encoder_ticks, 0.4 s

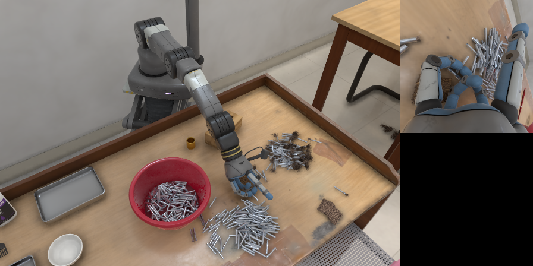R joints -39 77 30 8 28 70, 558 453 5, 50 49 -72, 77 -63 11, 0, tips 0 -18 112, 89 0 114, 0 -5 111, 17 0 79. Torso joints 22. Camera 1070 422 797, -67 -15 -72, -21 98 -1
1606,2926,2395,2139,2371,2846,0,0,-18,112,89,0,114,0,-5,111,17,0,79,22

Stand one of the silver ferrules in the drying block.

1604,2870,2457,2138,2364,2848,0,0,-17,111,90,0,113,0,-7,109,17,0,79,22
